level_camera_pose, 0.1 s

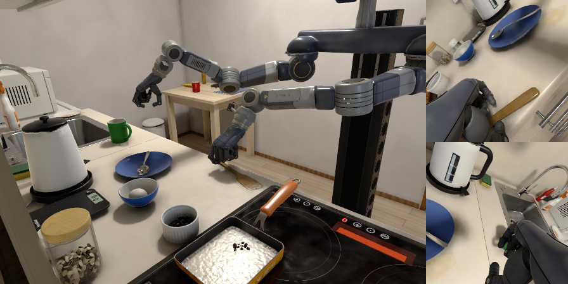R -269 279 1071, 0 100 3, -100 1 -10, 16, tips 17 25 106, 17 69 108, 6 44 74, -10 40 66, -21 39 59. L 16 439 870, 0 100 0, 87 0 49, 18, tips 17 -24 107, 17 -70 108, 6 -43 74, -10 -40 66, -22 -39 60. Camera 447, -2 38 93, 100 6 0
R433570518500600503400501490016t500500500i500500500m500500500r500500500l500500500 L504610467500600500587500549018t500500500i500500500m500500500r500500500l500500500

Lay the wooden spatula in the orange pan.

L504613468500600500587500549018
